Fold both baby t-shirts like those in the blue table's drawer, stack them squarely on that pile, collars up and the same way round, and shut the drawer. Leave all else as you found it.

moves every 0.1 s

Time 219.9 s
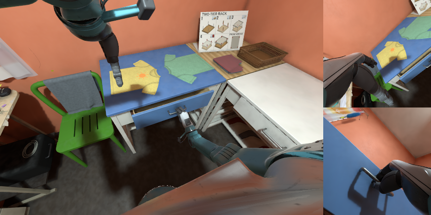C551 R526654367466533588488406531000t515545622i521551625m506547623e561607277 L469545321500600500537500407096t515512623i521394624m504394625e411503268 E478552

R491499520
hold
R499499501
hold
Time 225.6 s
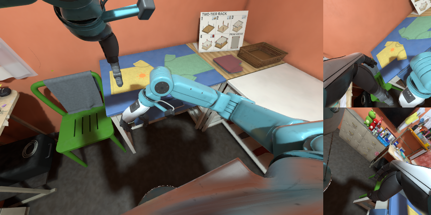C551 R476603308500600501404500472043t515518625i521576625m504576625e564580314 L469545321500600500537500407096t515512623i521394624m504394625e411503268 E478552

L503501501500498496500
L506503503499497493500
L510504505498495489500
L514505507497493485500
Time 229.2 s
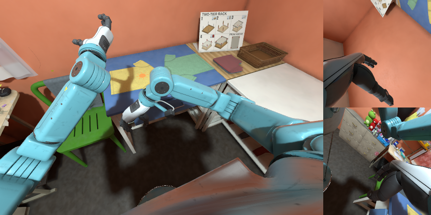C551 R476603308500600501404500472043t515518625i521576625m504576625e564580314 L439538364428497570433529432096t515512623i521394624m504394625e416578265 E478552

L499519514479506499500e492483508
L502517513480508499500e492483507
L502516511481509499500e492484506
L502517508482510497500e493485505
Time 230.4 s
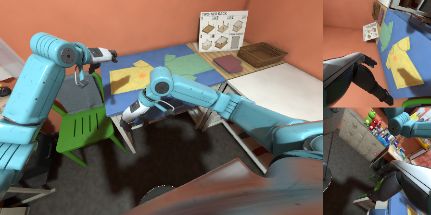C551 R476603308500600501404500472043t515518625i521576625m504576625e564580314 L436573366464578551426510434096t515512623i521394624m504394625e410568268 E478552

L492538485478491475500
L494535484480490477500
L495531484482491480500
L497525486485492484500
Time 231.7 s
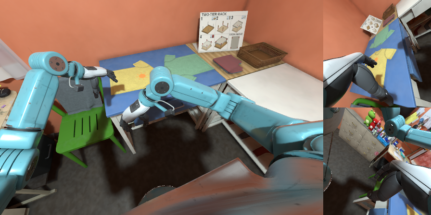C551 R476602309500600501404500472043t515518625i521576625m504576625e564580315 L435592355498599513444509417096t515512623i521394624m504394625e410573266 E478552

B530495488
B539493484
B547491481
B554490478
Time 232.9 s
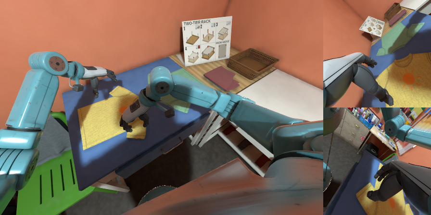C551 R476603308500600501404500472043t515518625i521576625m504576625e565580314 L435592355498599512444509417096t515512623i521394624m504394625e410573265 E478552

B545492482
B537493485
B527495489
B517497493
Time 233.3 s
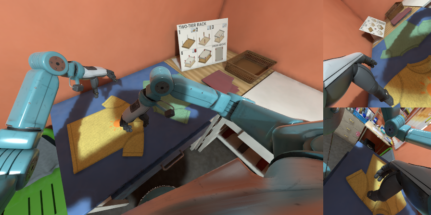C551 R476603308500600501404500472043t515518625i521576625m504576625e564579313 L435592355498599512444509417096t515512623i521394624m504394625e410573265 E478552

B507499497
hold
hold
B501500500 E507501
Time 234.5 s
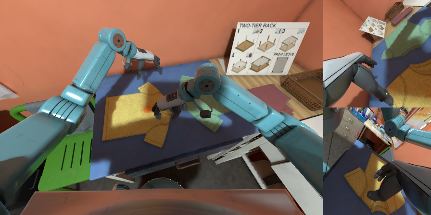C554 R505602313500600501400500509043t515518625i521576625m504576625e590579285 L485591371502599512418509444096t515512623i521394624m504394625e429572297 E500555

hold
hold
hold
R499504499t500502500i500499500m500498500 L501506501499500500500t500499500i500501500m500502500
R497508499t500503500m500499500 L502513501498501500500t500493501i500507501m500507500
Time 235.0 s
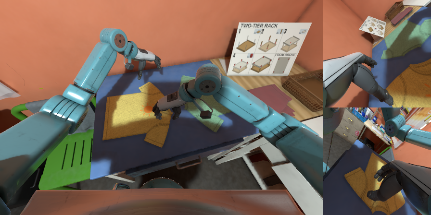C554 R505603312500600501400500510042t516518625i521575625m504575625e590579285 L485593371502599511417508444096t515511623i521396625m504395625e429572297 E500555

R496511498t501514498i500492499m500495499 L503517501498501501500t500488501i500512501m500512500
R496511499500501500500t500503500i500497500m500497500 L503517502498501501500t500485501i500514501m500512500
R496510499t500510498i500494499m500495499 L503516502498501500500t500487500i500512500m500512500
R496510498t499496501i500501501m500500501 L503516502498501500500t500488500i500511500m500512500
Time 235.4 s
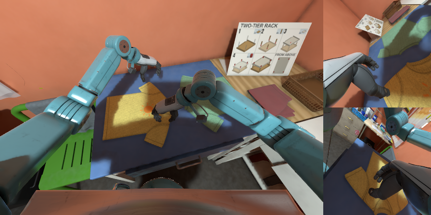C554 R504607312500600501401500510027t516528623i521569624m504571625e589581283 L487600372502600508416506445068t515494624i521412626m504410625e431573297 E500555

R497510498 L503517502498501500500t500487500i500511500m500512500
R497510498500501500500 L503517501498501501500t500487500i500511500m500512500
R496510499i500501500 L503516501498501501500t500490500i500511500m500512500
R496510498 L503516502498501500500t500494499i500505499m500503499
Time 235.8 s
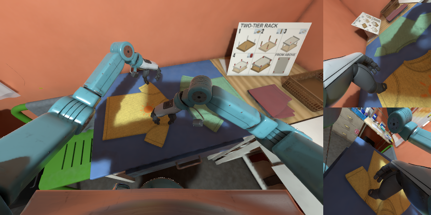C554 R502611311501600501401500511034t515523625i521572625m504572626e588583282 L488607372501600505416504447039t515480624i521426626m504426625e434573297 E500555

R496511498 L503516502498501500500t500502500i500502500m500501500
R497511498499501500500 L503516502498501501500t500501500i500501500m500501500
R496510499 L503516502498501501500t501489498i500509498m500505499
R496510499 L503517502498501500500t500499500i500501500m500502500
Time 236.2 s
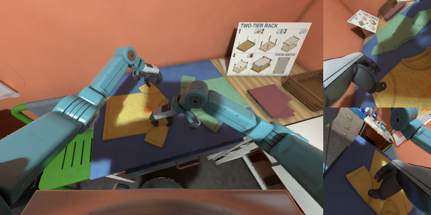C554 R501616310500600500401501512034t515522625i521572625m504572626e587585281 L489614373500600502415501448030t516475623i521432624m504428624e437573297 E500555

R496510498 L503517501498502500500t500495500i500503500m500502500
R497511498 L502516501t499503501i500496501m500500501
R498513499500501501500 L502516501
R499516500 L501517501499500500500
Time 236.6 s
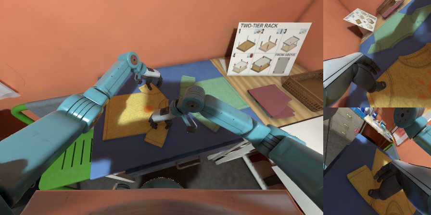C554 R500621310500600499401500513034t515522625i521572625m504572626e586587279 L490621373500600500414500449034t515477624i521429625m504428625e440572298 E500555

R500517500 L500518500
R500516500 L500516500t500501500
R500510500 L500511499
hold
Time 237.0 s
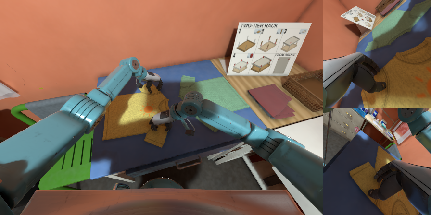C554 R500626310500600500401500513034t515522625i521572625m504572626e586589277 L490626373500600499414500449035t515478624i521428625m504428625e442572297 E500555

hold
hold
R500504500 L500504500
R500507500 L500507500
R500506499 L500506500
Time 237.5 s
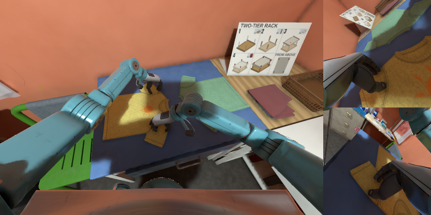C554 R500628310500600499401500513034t515522625i521572625m504572626e586589276 L490628373500600499414500449035t515478624i521428625m504428625e443572297 E500555

R500502500
hold
Rm500500499
hold
R500501500 L500501500
R500503500 L500502500
L500503500
hold
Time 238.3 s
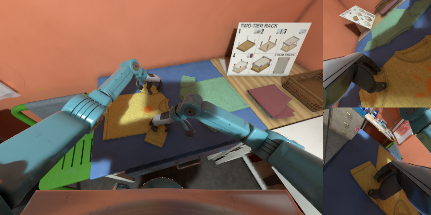C554 R500628310500600500401500513035t515522625i521572625m504572625e586589277 L490628373500600500414500449035t515478624i521428625m504428625e443572298 E500555

Rm500500501
Rt500499499
hold
Rt500502500i500498500m500498500 Lt500498500i500502500m500502500
R500502500t501507499i500496499 L499502500t500492499i500504499m500503499
R499501500t501517497i500491498m500495499 L498501499t501483496i500510498m500506498
R498501500t502527492i499483495m500491497 Lt502473491i499517495m500510497
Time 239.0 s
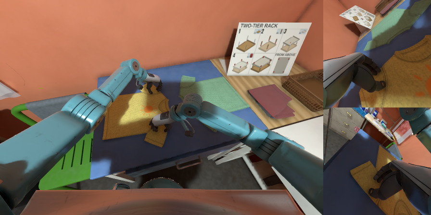C554 R499628310499600500401499513025t516529623i521567624m504570625e586589276 L490628373500600500414500449024t515472623i521433624m504431624e443573297 E500555

Rt503530488i499481494m500489496 L498500499t503471489i499519494m500511497
R498501500t503522491i499485495m500490497 L498500499t502479491i499515495m500509497
R498500501t502512495m500493499 L498500499t502486494i500512496m500507498
R498500501i500489497m500495500 L498500499t502490496i500511496m500505499
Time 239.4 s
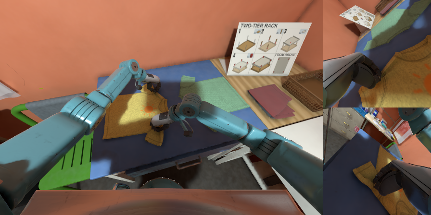C554 R498629310500600500401500513000t516551616i520556622m504558621e585590277 L489628373500600500414500449000t516451617i520444622m504442621e442574297 E500555

R498500500t502509496i500487495m500495499 L498500499t502489496i500513496m500505500
R498500500t502512495i500485494m500495499 L498501498t502488495i499515495m500505500
R497500500t503513494i499484493m500495499 L498500498t503487494i499516493m500505499
R497500501t503513494i499483493m500495499 L498500498t503486493i499518492m501506498
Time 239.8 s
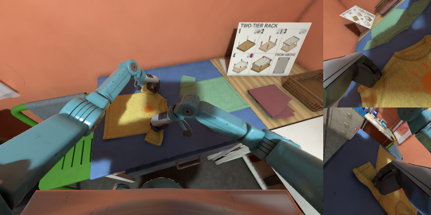C554 R497628310500600500401500513000t515552617i521556623m504554622e584590277 L488628372500600500414500449000t515449618i520444624m504446622e441575296 E500555

R497500501t503514493i499482493m500495498 L497500499t500513507i501497502m500496503
R498500500m501494498 Lt500511507i501500502m500499503
Rt500487507i499503502m500503503 Lt500508505i500502501m500500502
Rt500490507i499500502m500500503 Lt500500502i500504500m500503501
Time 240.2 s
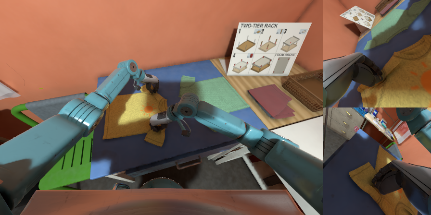C554 R497628310500600500401500513000t515550619i522555624m504553623e584590277 L488628372500600500414500449000t515459624i521444626m504446625e440575296 E500555

Rt500493505i499498501m500499502 Lt500497501i500505500m500503501
Rt500500502i500496500m500496501 Lt500496501i500506500m500504501
Rt501504500i500495499m500495500 Lt500495500i500506499m500505500
Ri500494499m500495500 Li500507498
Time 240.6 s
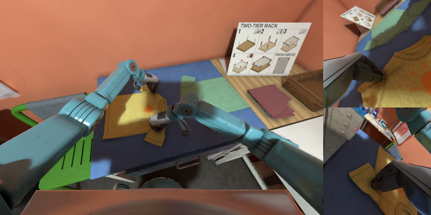C554 R496628310499600500401500513000t515543625i521553626m504551626e584590277 L488628372501600500414500449000t515457626i521447626m504449626e440575296 E500555

Rm500495500 Lt502482494i499514495m500507497
Ri500495499 Lt504469486i497521490m501510494
Rt502513495i499491496m500495497 Lt506462480i496525487m501512493
Rt503527489i498483492m501492495 Li495524487m501512493
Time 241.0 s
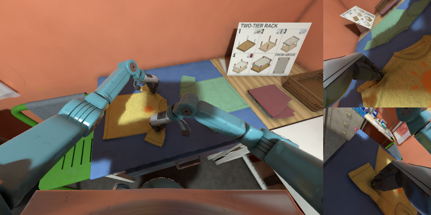C554 R496628310499600500401500513000t514543625i522551626m504548626e584590277 L488628372500600500414500449000t514452624i522450625m505452625e440575296 E500555

Rt505536481i497477487m501489492
Rm501490494
hold
hold
Ri497477488
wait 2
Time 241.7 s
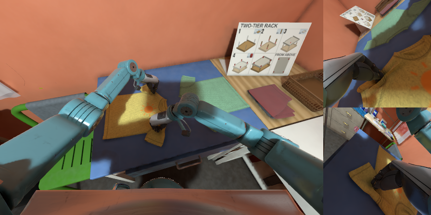C554 R497628310500600500401500513000t514548624i522551625m505547625e584590277 L488628372500600500414500449000t513450623i522451625m503453624e440575296 E500555

Lm502511494
hold
hold
hold
R500495500 L500495500
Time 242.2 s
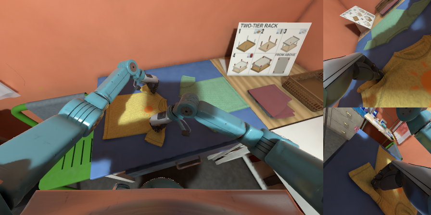C554 R497628310500600500401500513000t514548624i522550625m505547625e584590277 L487628372500600500414500449000t514450624i522451625m505453625e440575296 E500555

R500488500 L500489500
R500484500 L500484500
R500484500t505531483 L500483500
R500484500 L500483500
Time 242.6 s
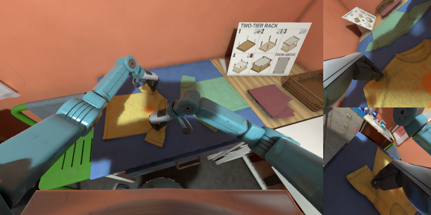C554 R497623310500600500401500513000t514548624i522551625m505547625e584588279 L487623372500600500414500449000t514450624i522451625m505452625e438574296 E500555

R500485500 L500485500
R500490500t501499499i499497499m500503500 L500491500
Lt501507501i499498500m499497501
Rt501503498i498495498m500501499 L500500500
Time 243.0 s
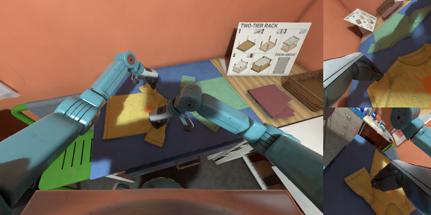C554 R497618310500600500401500513000t515545624i522552626m505548624e584587280 L487619372500600500414500449000t514451624i522450625m505452625e437574297 E500555

Rt502515493i498488495m500497498
Rt501513495i499489496m499498499 Lt501496497i499507497m500500499
Rt501505498i500494498m499500501 Lt501495497i499508497
Rt500499499i499498499m499502501 Lt501498498i499505498m499499500
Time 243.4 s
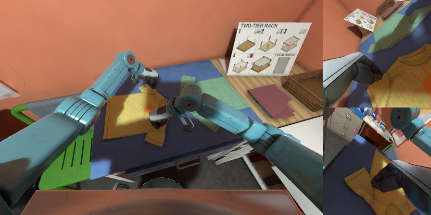C554 R497618310500600500401500513000t514546623i523551626m503548624e584587280 L487619372500600500414500449000t514452622i523449625m504452624e437574297 E500555

Rt500498500i499499500m500502501 Lt500502500i499502500m499498501
Lt500502500i500502500
Ri500499500m499503501 Lt500504500i501500500m499496502
R500501501t499489502i501510502m499512503 L500501499t499514502i501490502m498487503
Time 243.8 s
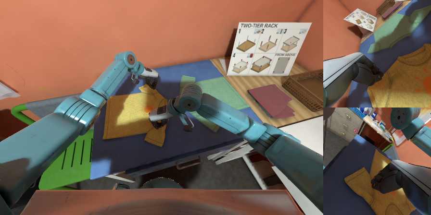C554 R497618310500600500401500513000t514544623i523552626m503550625e584587280 L487619372500600500414500449000t514454622i523449626m503452624e437574297 E500555

R500502501501500501500t499472502i502524502m499528504 L500502499t499531502i501473502m497472504
R500503501t500466500i501531500m500527500 L499503499t500535501i501466501m500468501
R500503501500500501500i499526498m501524498 L499502499i500474499m501477499
R500503502500500501500t501487499i498510497m501512498 L499502499501500500500t501513499i498487498m502488498
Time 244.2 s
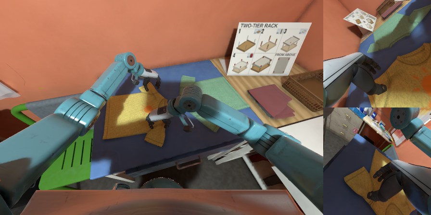C554 R497619311499600500401499513052t514512624i523580628m503579627e584587280 L487619371500600500414500449055t513488624i524418628m502418627e437574296 E500555

Ri498506498m501506499 L499502499
R501502501500500501500t501499500 L499502499t501501500i499499499m501499499
R501503501500500502500 L499502499
R501503501i500500499 L500503499
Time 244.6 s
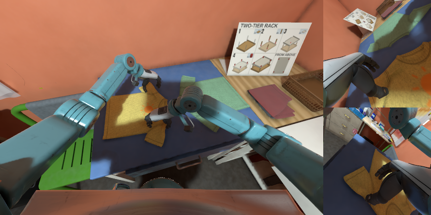C554 R497620311497600500401497513062t515508624i521585626m504585626e585588279 L487620371500600500414501449063t514492624i522414626m503415626e436575296 E500555

R500502501500500501500t500501500 L500503498m501500500
R500502502500500501500 L499503498t501499501i499501499
R500503502 L499503499
R500506501 L500505500
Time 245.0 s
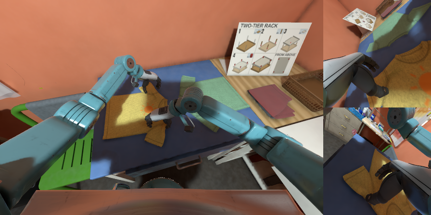C554 R497621312495600500401495513061t515509624i521585625m504585626e585588279 L486621370500600500414500449062t515492624i521415625m504415626e436576295 E500555

R500508500 L500508500
R500509500 L500510500
R500510500 L500509500
R500510500 L500509500
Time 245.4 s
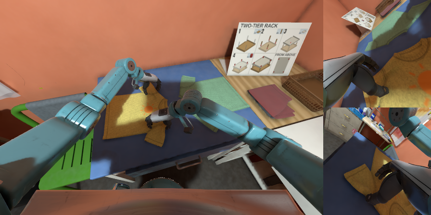C554 R497625312495600500401495513061t515509624i521585625m504585626e585589277 L487625370500600500414500449061t515491625i521415625m504415626e437577295 E500555

R500509500 L500509500
R500506500 L500507500
R500505500 L500505500
R500505500 L500504500
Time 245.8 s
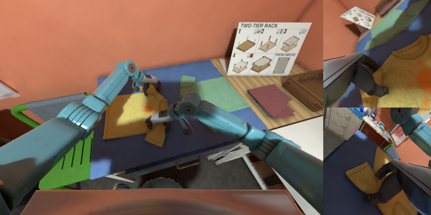C554 R497628312495600500401495513061t515509624i521585625m504585626e585590276 L487628370500600500414501449061t515491625i521415625m504415626e437577294 E500555

R500504500 L500504500
hold
hold
Rt500502500i500499500 Li500501500
Rt501507500i500495500m501498499 L499503500500500499500t501491500i500507500m500503499
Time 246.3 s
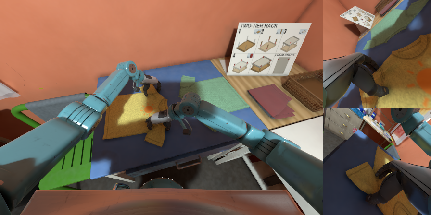C554 R497628312496600500401496513061t515509624i521585625m504585626e584590277 L487628370500600500414500449061t515491624i521415625m504415626e438577295 E500555

Rt501518499i499488500m501494499 Lt502478498i499514499m500508499
Rt501523498i499486499m500492499 Lt503465493i499521497m500512498
Rt502533494i499483497m500489498 Lt503463491i499521496m500513498
R499503500500500500500t503530492i500483496m500488498 L501502500t502477493i500515497m500512498
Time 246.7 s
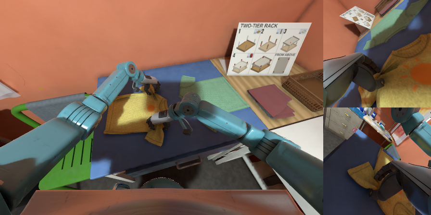C554 R497628312496600500401496513037t515523623i521572625m504578624e585590277 L486629370501600500414501449024t517468622i520433623m504425624e438577295 E500555

Rt502517495m500490499 L500500500t500495499i500507499m500509499
Rt500503500i500495499 Lt499504502i500503500m500505500
Rt499494503i500501501m500499501 Lt498508503i500499501m500500501
Rt498487505i500506503m500502502 Lt498513504i501494502m500497502
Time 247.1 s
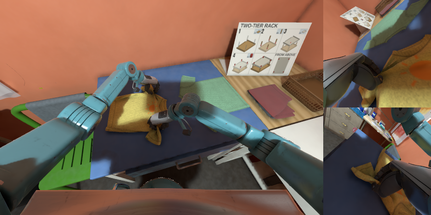C554 R497629312496600501401496513008t517541620i521561622m504568623e584590277 L487629370501600500414501449008t517460620i520439623m504434623e438577294 E500555

R500500500500500499500t498482505i501509503m500503502 Lt498516504i501490502m500495502
Rt499488503i501507502m500501502 Lt499512503i501493502m500498501
Rt500492501i501505501 Lt499510503i500497501
Rt500494501i500503501 Lt499508502
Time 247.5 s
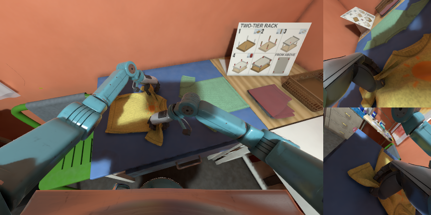C554 R497628312497600501401497513025t515528624i521568625m504569625e584590277 L487628370501600501414501449026t515472624i521431626m504431625e438577294 E500555

Rt500494501i500503501 Lt499507501
Lt500507501
hold
Rt500496501 Lt500506501
hold
Rt500501500i500498500m500499500 Lt500499500i500503499
Rt501509498i500493498m500497499 Lt501490498i500507498m500502499
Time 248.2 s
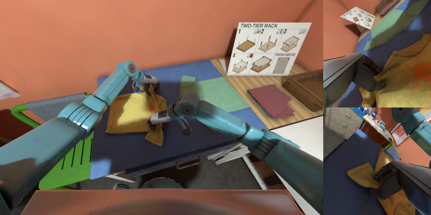C554 R496628312497600501401497513028t515526624i521568626m504568625e584590277 L487628370501600500414501449027t515474624i521433625m504431625e438577295 E500555

Rt501516496i499488497m500494498 Lt501484496i500511498m500505499
R500502500t501516496 L500502500t501483495i500510498m500505499
Rm500496499 Lm500504499
Rt500500501i500499500m500498500 Lt500497500i500502500m500502500
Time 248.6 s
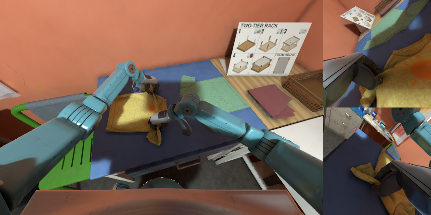C554 R497629312497600501401497513006t516540621i520559623m504563624e584590277 L487629370501600500414501449006t516460621i521442624m504437624e438577294 E500555

Rt500500501i500498500m500498500
Rt500499500i500499500 Lt500500501
Rt500506498i500495499m500496500 Lt500495499i499505499m500504500
Rt500504499 Lt500496499i500504499
Rt501512496i500491497m500494499 Lt501488495i499510496m500506498
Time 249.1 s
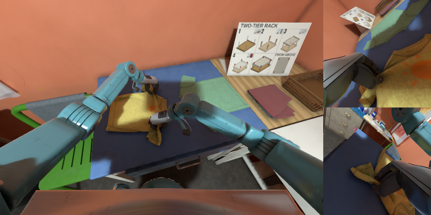C554 R497629312497600501401497513004t516540621i520557624m504561624e584590277 L487629370501600500414501449005t516460622i521442624m504439624e438577294 E500555

Rt503522489i500483493m501490496 Lt503477489i499517493m500509496
Rt503524488 Lt503475488i499518492m501509496
Ri498482492m500492496
Rt502525488m500492497 Lt503475488i499519492m501507498
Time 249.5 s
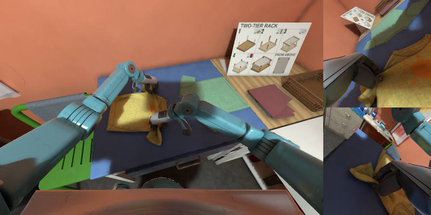C554 R497629312497600501401497513001t517541621i521557624m504558623e584590277 L487629370501600500414501449001t516458622i521443624m505442623e438577294 E500555

Ri498481492m500491497 Lm500508497
Rt504525488 Lt504474487i501520491
Ri504480492 Li504521491m500509496
Rt505526487i504480491m501491496
Ri503479491
